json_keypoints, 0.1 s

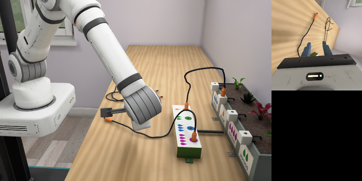R 491 -177 99, -15 82 -55, -26 50 82, 40. Base. Camera 544 -823 464, -7 91 -41, 100 8 0
{"arm": {"points": [508.4, -275.7, 165.1, 498.5, -191.9, 74.6, 482.8, -161.8, 124.1]}, "base": [0.0, 0.0, 0.000]}

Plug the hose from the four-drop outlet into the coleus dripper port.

{"arm": {"points": [502.7, -254.7, 171.8, 489.9, -177.2, 76.3, 461.5, -149.5, 121.4]}, "base": [-0.1, 0.0, 0.000]}
